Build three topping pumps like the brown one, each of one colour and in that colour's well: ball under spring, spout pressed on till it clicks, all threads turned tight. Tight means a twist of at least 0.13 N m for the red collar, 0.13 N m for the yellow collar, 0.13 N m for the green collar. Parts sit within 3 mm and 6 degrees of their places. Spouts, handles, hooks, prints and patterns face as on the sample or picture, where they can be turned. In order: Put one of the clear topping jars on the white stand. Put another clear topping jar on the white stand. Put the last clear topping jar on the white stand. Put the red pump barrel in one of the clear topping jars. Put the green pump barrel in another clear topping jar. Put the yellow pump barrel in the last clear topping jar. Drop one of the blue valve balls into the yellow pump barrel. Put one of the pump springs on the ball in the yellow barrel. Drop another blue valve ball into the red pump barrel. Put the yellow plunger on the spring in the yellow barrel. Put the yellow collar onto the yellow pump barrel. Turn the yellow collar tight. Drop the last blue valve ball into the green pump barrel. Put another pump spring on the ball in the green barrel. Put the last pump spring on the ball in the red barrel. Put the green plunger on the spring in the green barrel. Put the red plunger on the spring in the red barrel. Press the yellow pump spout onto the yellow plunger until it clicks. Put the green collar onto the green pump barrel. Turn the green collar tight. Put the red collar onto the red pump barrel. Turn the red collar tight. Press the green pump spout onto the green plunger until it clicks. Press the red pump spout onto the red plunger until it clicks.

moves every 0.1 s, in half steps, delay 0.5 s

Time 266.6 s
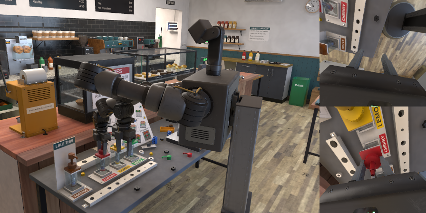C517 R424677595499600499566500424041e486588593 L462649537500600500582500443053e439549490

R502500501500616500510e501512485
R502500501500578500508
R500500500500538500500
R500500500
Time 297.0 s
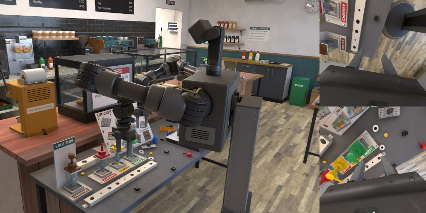C517 R480658647500600500592500538047e526559670 L462649537500600500582500443053e439549490

R607558523500590500500e591538528
R606558520500590500500
R604556521500588500500
R605558519498586499500
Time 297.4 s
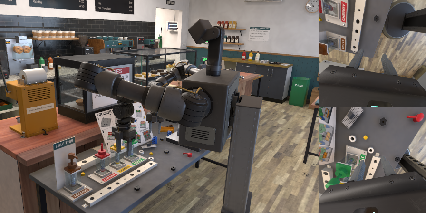C517 R500668651500600500598500481047e541567679 L462649537500600500582500443053e439549490

R605558522498588499500
R604556521500588500500
R605558522500588500500
R604556521500586500500
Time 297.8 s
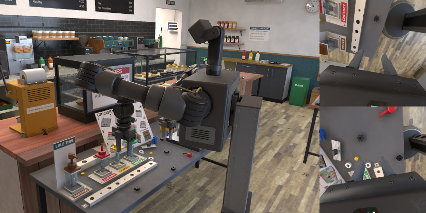C517 R520680655500600500571500429047e559575685 L462649538500600500582500443053e439549490

R591552519500574500500
R573544515500560500500
R546534510500540500500
R526526506500526500500
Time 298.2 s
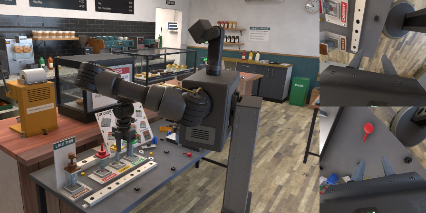C517 R540691659500600500520500402047e577581687 L462649537500600500582500443053e439549490

R510520503
R504514500500504500500
R501508498
R501504498
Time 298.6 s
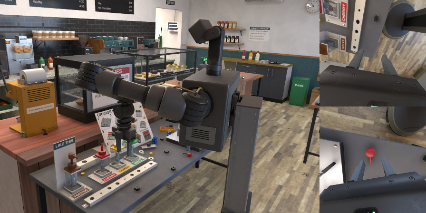C517 R557701663500600500473500404047e591584686 L463649537500600500582500443053e439549490

R500502500
hold
hold
R498510499500504500500
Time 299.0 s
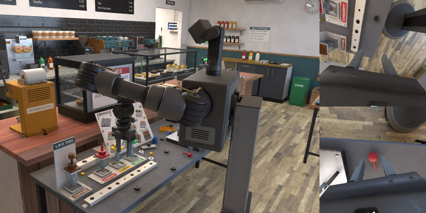C517 R559704663500600500465500406047e592585685 L462649537500600500582500443053e439549490

R498520499502508501500
R499530497502510501500
R498534499
R498532499
R500526500500500500470
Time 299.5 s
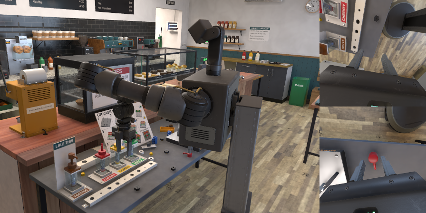C517 R559705663500600500465500406047e592586685 L462649537500600500582500443053e439549490

R500516500
hold
hold
hold
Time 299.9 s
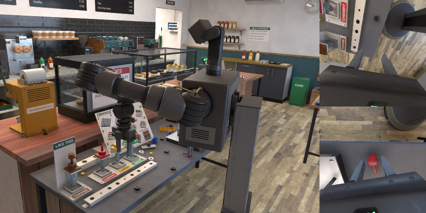C517 R559711663500600501460500408047e589589685 L462649537500600500582500443053e439549490

hold
R500496500
R500486500
R496470498
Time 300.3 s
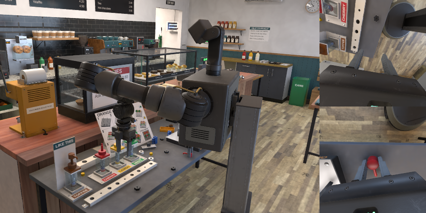C517 R559714663500600500460500408031e587591685 L462649537500600500582500443053e439549490

R485452490500490500500
R465440480500478500500
R440438467500460500500
R417442456500446500500
R405446449501438498500
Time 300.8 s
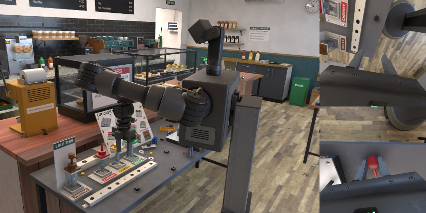C517 R559712663500600501460500408031e588591685 L462649537500600500582500443053e439549490

R397446446501436498500
R398446448501436498500
R401446448498436499500
R403446448498434499500e386480482
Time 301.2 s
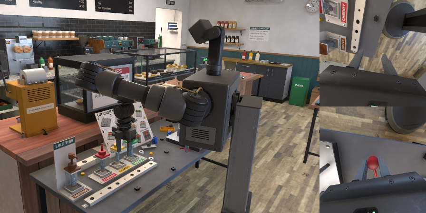C517 R551701659499600500478500403031e588587686 L463649537500600500582500443053e439549490

R402446446500436500500e382474476
R401446448500436500500e386472469
R399446447500436500500e390466464
R401446448500436500500
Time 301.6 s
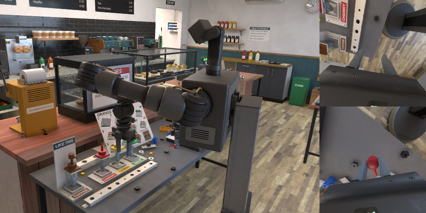C517 R532690649500600500520501402031e570586686 L462649537500600500582500443053e439549490

R401446448500436500500
R403446448500436500500
R401446448500436500500
R402446446499436502500
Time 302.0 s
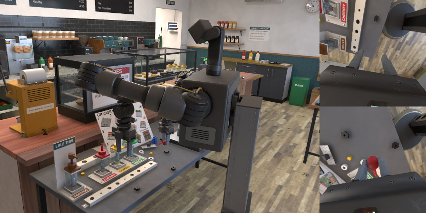C517 R513680639500600500559500420031e548582682 L462649537500600500582500443053e439549490

R401446448502436501500
R401446448501438503500e426452433
R401448448502440501500
R399458447500436500500
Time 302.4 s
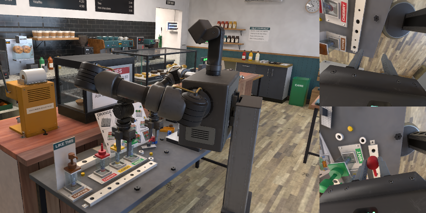C517 R494670629500600500588500452031e529575673 L462649537500600500582500443053e439549490

R396470445500428500500
R394486444499430502500
R390494442499436502500
R390500442499438502500
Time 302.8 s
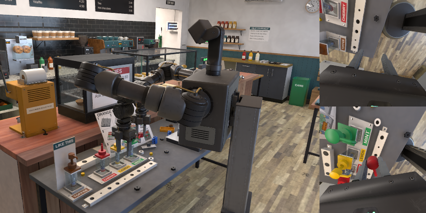C517 R475659619500600500600500492031e514567661 L462649537500600500582500443053e439549490

R392502443502438501500
R403504448502444501500
R417506456501452503500
R441510470501464503500
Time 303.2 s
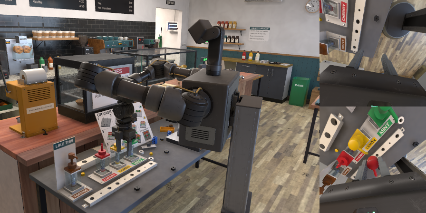C517 R455654608500600499593500536031e500561645 L462649537500600500582500443053e439549490

R462514483501474503500
R481514493
R492514498500496500500
R498510499
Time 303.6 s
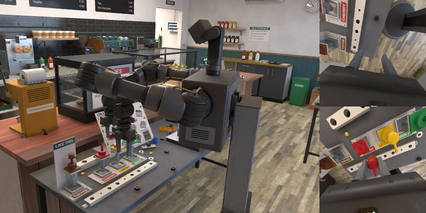C517 R435655597501600500572500569031e489562621 L462649537500600500582500443053e439549490

R500506500
R500502500
hold
hold
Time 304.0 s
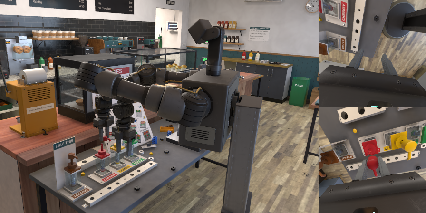C517 R428657594500600500561500579031e485566608 L462649537500600500582500443053e439549490

hold
hold
R492504503
R487506504
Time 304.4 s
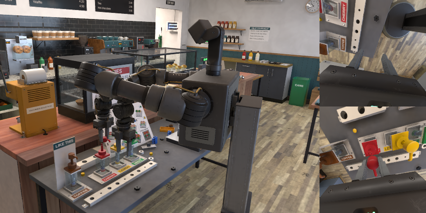C517 R427658594500600500561500579031e485567606 L462649537500600500582500443053e439549490

R483512503
R486512502
R490514502
R495512502
R499514502
R502512501
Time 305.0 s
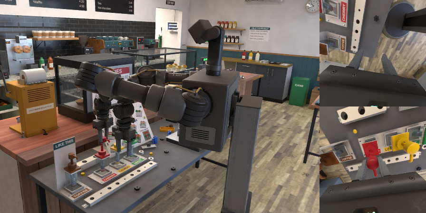C517 R426659594500600500561500579031e485569604 L462649537500600500582500443053e439549490

R500508500
hold
R501500498500498500500
hold
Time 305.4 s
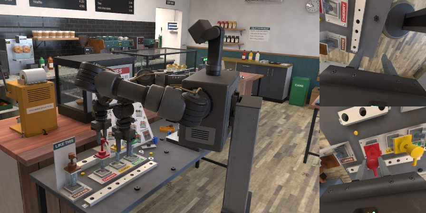C517 R424661595500600500561500579031e484572600 L462649537500600500582500443053e439549490

hold
hold
R499504502
R499514502
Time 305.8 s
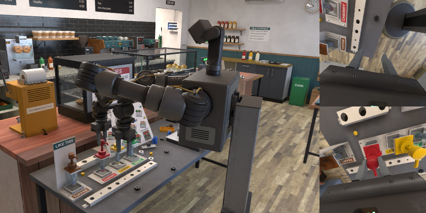C517 R424663595500600500561500579031e484574600 L462649537500600500582500443053e439549490

R500534500
R501546498
R502522501
R502496501
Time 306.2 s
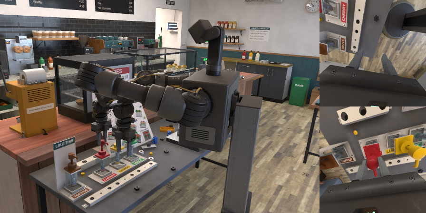C517 R424663595500600500561500580031e484574600 L462649537500600500582500443053e439549490

R497476501
R495464502
R498464499
R503468495
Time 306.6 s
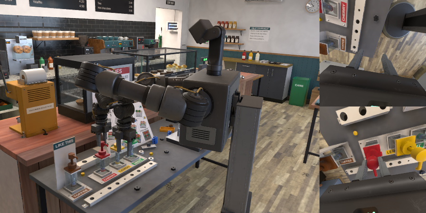C517 R424666595499600500561500579031e484577598 L463649537499600500582501443053e439549490

R504478497
R500488500
hold
hold
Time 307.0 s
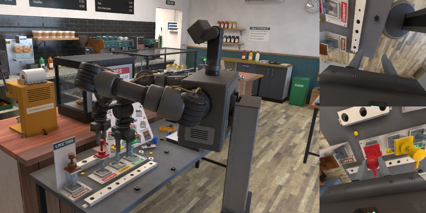C517 R423662595501600500561500580031e484574599 L462649538500600500582500443053e439549490

hold
R503498499
hold
hold
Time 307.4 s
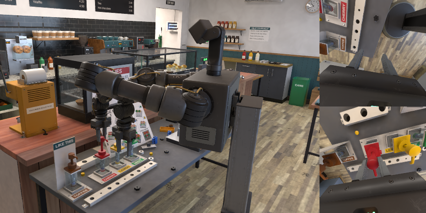C517 R424658594500600500561500580031e484571600 L463649537500600500582500443053e439549490

hold
R500508500
R500518500
R503528499
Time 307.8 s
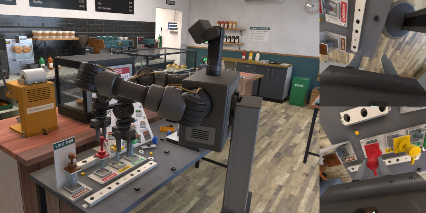C517 R424658594500600500561500580031e484570600 L462649537500600500582500443053e439549490

R502532501
R500526500
R500518500500500500516
R500508500
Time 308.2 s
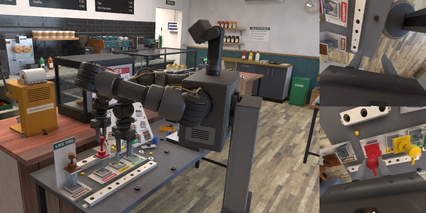C517 R423659595500600500561500580031e484571600 L462649537500600500582500443053e439549490

hold
hold
hold
hold
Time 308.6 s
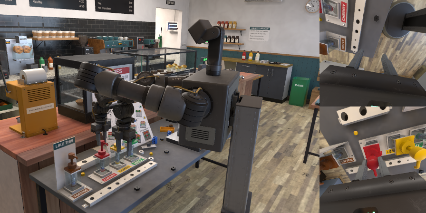C517 R423664595500600500561500580031e484575599 L462649537500600500582500443053e439549490

hold
hold
hold
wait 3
R500490500
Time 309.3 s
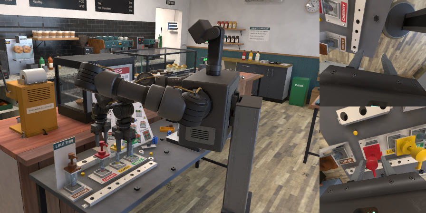C517 R424665595500600500561500580047e484576598 L462649537500600500582500443053e439549490

R500474500
R500450500
R502434501
R502422501
R503422499
R500438500
R501458498
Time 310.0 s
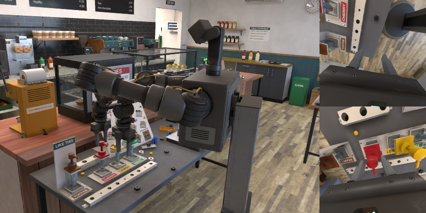C517 R423660595500600500561500580047e484572599 L462649537500600500582500443053e439549490

R500480500
hold
hold
hold
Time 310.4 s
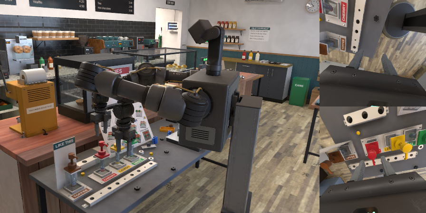C517 R424648595500600500561500580047e485564601 L462649537500600500582500443053e439549490

hold
hold
hold
hold
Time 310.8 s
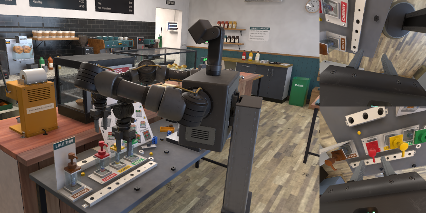C517 R423644595500600500561500580047e485560601 L462649537500600500582500443053e439549490

hold
hold
hold
hold
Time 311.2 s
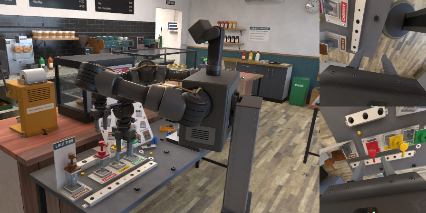C517 R424644595500600500561500580047e485560601 L462649537500600500582500443053e439549490

hold
hold
hold
hold
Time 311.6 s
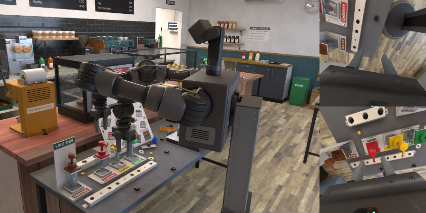C517 R423644595500600500561500580047e485560601 L462649537500600500582500443053e439549490

done
